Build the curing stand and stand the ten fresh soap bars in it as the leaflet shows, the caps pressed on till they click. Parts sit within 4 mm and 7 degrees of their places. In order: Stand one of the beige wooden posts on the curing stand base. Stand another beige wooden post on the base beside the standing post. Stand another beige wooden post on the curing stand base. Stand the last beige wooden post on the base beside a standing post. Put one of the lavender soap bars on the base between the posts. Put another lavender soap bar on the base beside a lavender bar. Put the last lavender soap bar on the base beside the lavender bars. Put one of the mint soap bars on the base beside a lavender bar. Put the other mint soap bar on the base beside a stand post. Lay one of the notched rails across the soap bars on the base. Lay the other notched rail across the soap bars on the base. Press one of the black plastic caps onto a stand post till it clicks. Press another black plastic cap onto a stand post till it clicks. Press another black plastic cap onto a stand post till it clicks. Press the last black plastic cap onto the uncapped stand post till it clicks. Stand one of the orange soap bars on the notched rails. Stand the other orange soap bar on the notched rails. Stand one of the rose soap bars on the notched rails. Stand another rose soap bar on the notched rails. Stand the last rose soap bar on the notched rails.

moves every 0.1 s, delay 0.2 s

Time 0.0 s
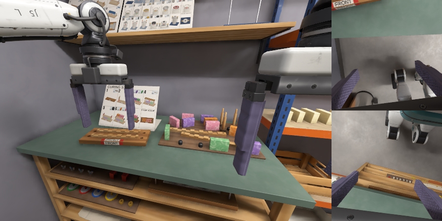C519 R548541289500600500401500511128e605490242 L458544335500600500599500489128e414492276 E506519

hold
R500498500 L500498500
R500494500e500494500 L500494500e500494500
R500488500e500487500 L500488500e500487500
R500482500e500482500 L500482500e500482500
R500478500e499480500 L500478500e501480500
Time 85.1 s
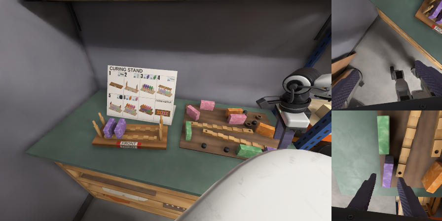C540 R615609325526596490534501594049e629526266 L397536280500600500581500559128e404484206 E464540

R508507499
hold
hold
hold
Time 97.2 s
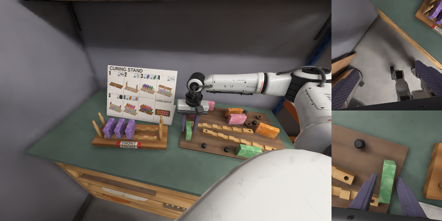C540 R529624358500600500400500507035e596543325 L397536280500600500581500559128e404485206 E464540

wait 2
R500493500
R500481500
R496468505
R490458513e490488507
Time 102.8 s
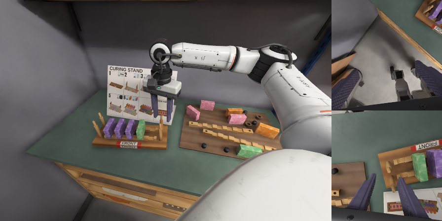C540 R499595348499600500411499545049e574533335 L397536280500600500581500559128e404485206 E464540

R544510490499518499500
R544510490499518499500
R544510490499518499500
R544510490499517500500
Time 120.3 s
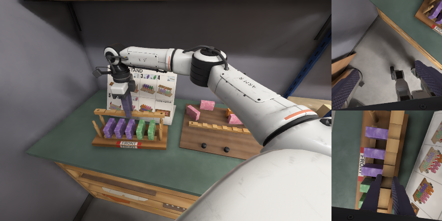C540 R458601362499600499506501600023e528534334 L397536280500600500581500559128e404485206 E464540

hold
R500504500
R500508500
R500511500
R500511500
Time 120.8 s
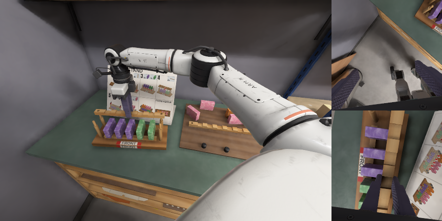C540 R458602362499600500506501600023e528534334 L397536280500600500581500559128e404485206 E464540

R500509500
R500507500
R500504500
hold
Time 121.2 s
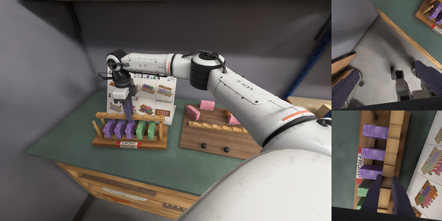C540 R458606362499600499506501600023e528536334 L397536280500600500581500559128e404485206 E464540

hold
R500501500500500501515
hold
hold
hold
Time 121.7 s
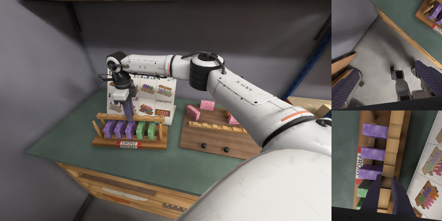C540 R458607362500600500505500600023e528537334 L397536280500600500581500559128e404485206 E464540

hold
hold
R499498500
R499488500
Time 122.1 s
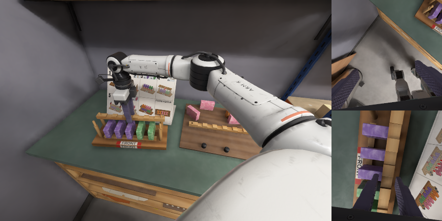C540 R458608362499600500506500600038e528537334 L397536280500600500581500559128e404485206 E464540

R501477500500500500510
R510467500
R520465500e520480504
R534474502500501500500e536484506
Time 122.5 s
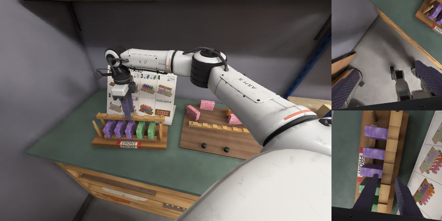C540 R459601362499600500506500600038e529535334 L397536280500600500581500559128e404485206 E464540

R545488502
R551500503500502499500
R551506503
R550510502499502499500
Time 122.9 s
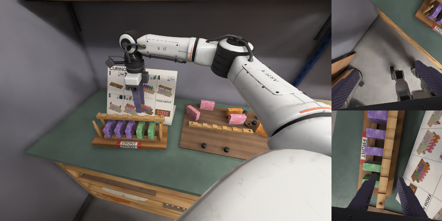C540 R475591362498600500507500600048e544528337 L397536280500600500581500559128e404485206 E464540

R550512501
R550513502499502499500
R550512503
R549512502500501499500
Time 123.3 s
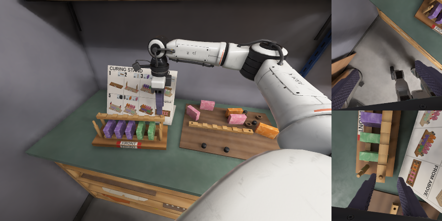C540 R497596363499600500509500600048e565531336 L397536280500600500581500559128e404485206 E464540

R549512502500502499500
R549512502
R549512502499501500500
R550512502499502500500
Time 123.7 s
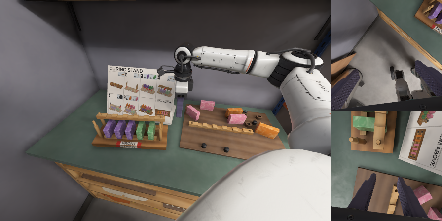C540 R519601365499600501512499599048e584535331 L397536280500600500581500559128e404485206 E464540

R550512502500502499500
R549511502500502499500
R549511502
R549512503500501499500
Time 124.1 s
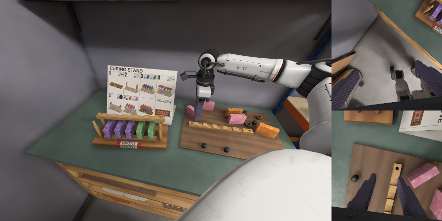C540 R541607366499600500514500599048e600538322 L397536280500600500581500559128e404485206 E464540

R548512503500502499500
R543510502
R537508501500501500500
R528506501
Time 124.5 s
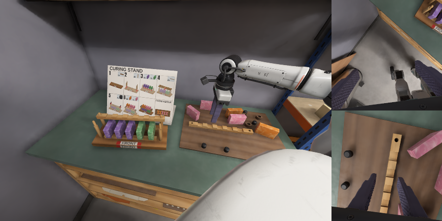C540 R563612367500600500517500599048e611540311 L397536280500600500581500559128e404485206 E464540

R519505501500501499500
R510503501
hold
hold
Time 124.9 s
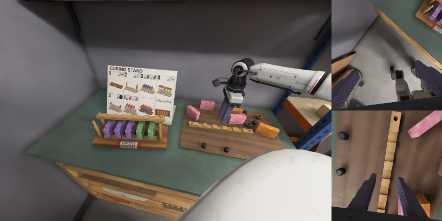C540 R574614367500600500518500598048e616540306 L397536280500600500581500559128e404485206 E464540

hold
R500506500
R500512500
R500519500
R500525500
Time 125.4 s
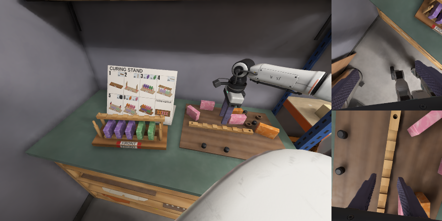C540 R574615367500600500518500598048e616540306 L397536280500600500581500559128e404485206 E464540

R500528499
R500526500
R500519500
R500511500
